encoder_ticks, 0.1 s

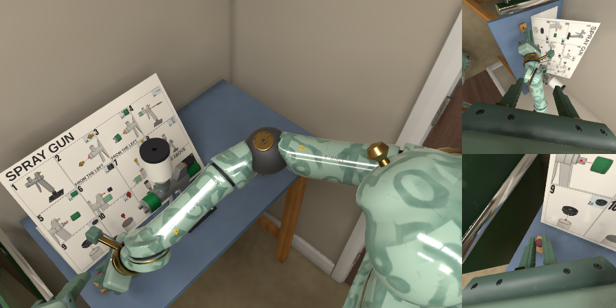R joints 94 -4 -110 66 -143 55 53, 626 111 58, 59 27 -76, 42 -91 1, 14. L joints 68 61 -30 123 -108 89 -101, 476 195 325, 39 -66 -64, 59 -35 73, 60. Torso joints 279. Base. Camera 200 260 905, 32 -54 -78, -86 -51 0
3112,2001,802,2801,425,2677,2650,14,2824,2745,1710,3443,817,3057,902,60,279,0,0,2048

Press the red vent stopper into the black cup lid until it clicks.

3177,2027,821,2870,451,2731,2639,0,2824,2745,1710,3444,817,3057,902,60,279,0,0,2048
